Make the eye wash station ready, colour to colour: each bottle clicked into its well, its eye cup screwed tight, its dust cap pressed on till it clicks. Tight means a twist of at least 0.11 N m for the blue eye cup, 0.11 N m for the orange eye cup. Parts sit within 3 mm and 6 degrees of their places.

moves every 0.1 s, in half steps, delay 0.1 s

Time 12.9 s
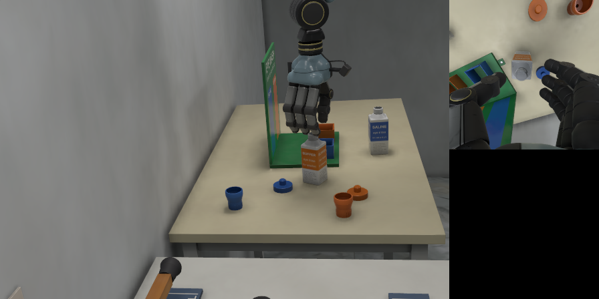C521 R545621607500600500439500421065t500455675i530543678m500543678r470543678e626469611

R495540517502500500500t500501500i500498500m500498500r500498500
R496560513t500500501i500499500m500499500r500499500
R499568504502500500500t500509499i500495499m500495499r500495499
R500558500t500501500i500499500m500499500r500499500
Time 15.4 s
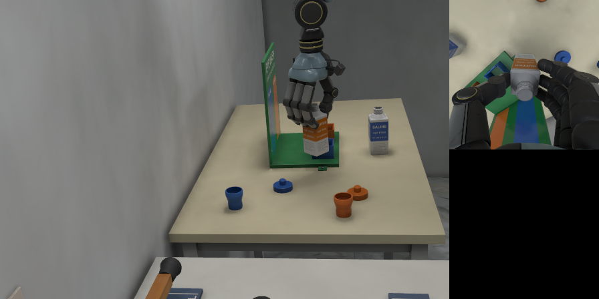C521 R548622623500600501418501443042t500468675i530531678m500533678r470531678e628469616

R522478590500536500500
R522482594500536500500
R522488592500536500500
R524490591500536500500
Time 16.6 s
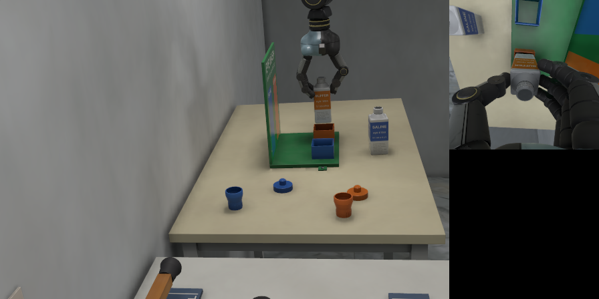C521 R562621677500600500401500517043t500467675i530531678m500533678r470531678e636473635

hold
R502498500500502500500
hold
R500498500500500500500
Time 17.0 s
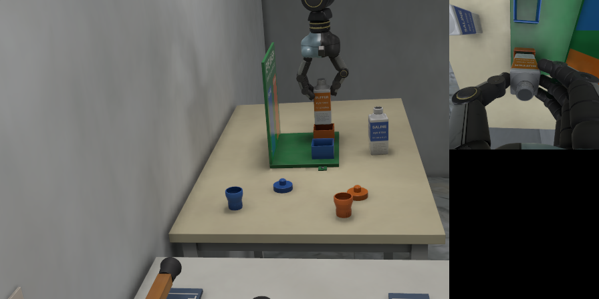C521 R562622677500600500402500519043t500467675i530531678m500533678r470532678e636473635

R500498500
R500506500
R502516502
R502522502
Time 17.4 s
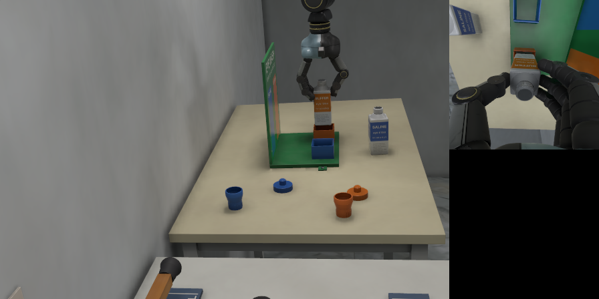C521 R562623677500600500402500519043t500467675i530531678m500533678r470532678e635474635

R502526500500498500500
R500530500
R500536500
R500536500
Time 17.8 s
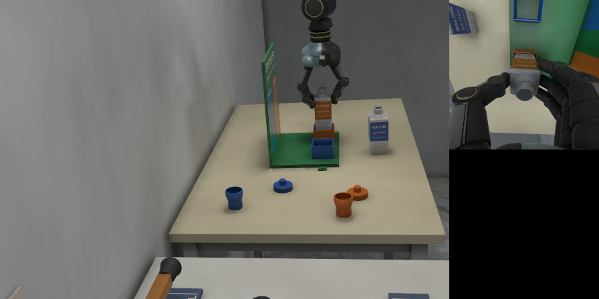C521 R562629678500600500402500518043t500467675i530531678m500533678r470532678e634478636

R500532500
R502526500
R502518500
R504520497
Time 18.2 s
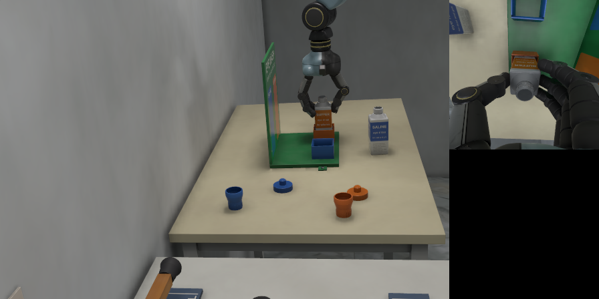C521 R562635677500600500402500518043t500467675i530531678m500533678r470532678e631482638

R502528498
R504534499t500534487i500483495m500481495r500483495
R504540499
hold
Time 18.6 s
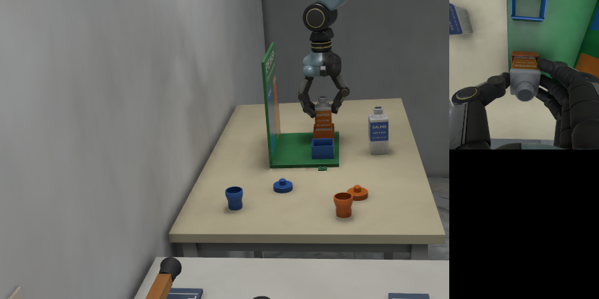C521 R562636677499600501402499518043t500467674i530531677m500534678r470532677e631483638

hold
R502526500
R500514500
R500502500
